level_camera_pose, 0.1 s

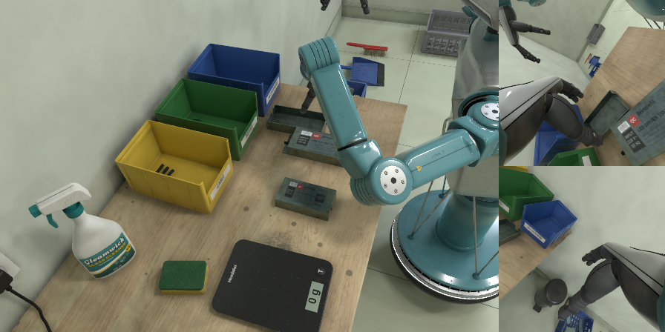R 207 577 1051, 0 100 0, -92 0 39, 96, tips 15 -12 123, 21 106 124, 4 106 125. L 84 668 792, -29 95 8, -36 -3 -93, 84, tips 15 3 125, 21 -97 126, 4 -97 125. Camera 1697, -8 76 65, 99 10 0
R552644513500600500408500539096t500500500i500500500m500500500 L521667448471595508464497407084t500500500i500500500m500500500

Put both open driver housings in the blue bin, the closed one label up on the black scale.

L526671438478597507462498407096t500509498i500492498m500490500
